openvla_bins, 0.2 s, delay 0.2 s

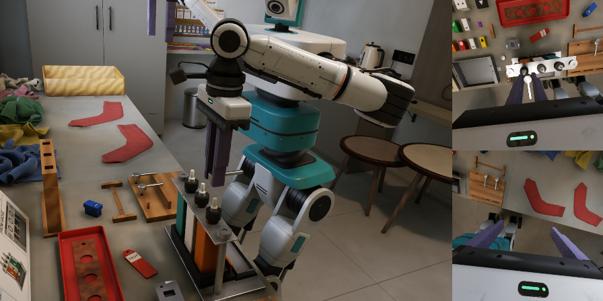R -213 -372 1217, -10 91 40, -53 -39 75, 128. L -22 49 730, -11 91 40, -44 -41 80, 22. Base. Camera 1362, 10 -91 -40

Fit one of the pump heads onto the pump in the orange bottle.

128 128 128 128 128 128 255 127 132 129 128 128 128 1 128 128 128
